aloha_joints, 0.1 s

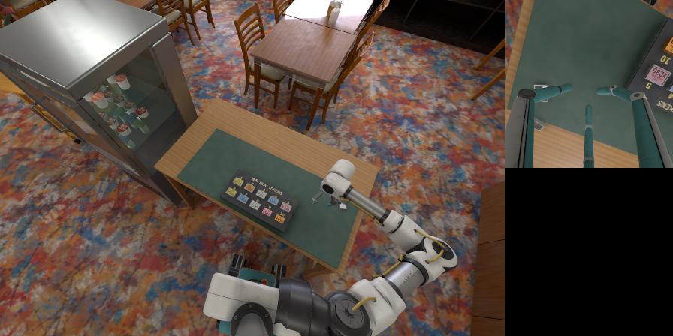R joints 66 55 -80 116 74 -87 -7, 503 -235 88, -3 1 -100, 38 93 0, 49, tips 0 -43 200, 22 12 199, -21 12 200. Torso joints 420. Base. Camera 48 7 1128, 47 11 -88, 23 -97 0
[1.152, 0.953, -1.400, 2.033, 1.295, -1.523, -0.117, 0.28, 0.000, -0.043, 0.200, 0.022, 0.012, 0.199, -0.021, 0.012, 0.200, 0.420, 0.000, 0.000, 0.000]

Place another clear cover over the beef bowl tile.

[1.165, 1.044, -1.409, 1.952, 1.304, -1.463, -0.626, 0.28, 0.000, -0.043, 0.200, 0.021, 0.012, 0.200, -0.021, 0.012, 0.200, 0.420, 0.000, 0.000, 0.000]
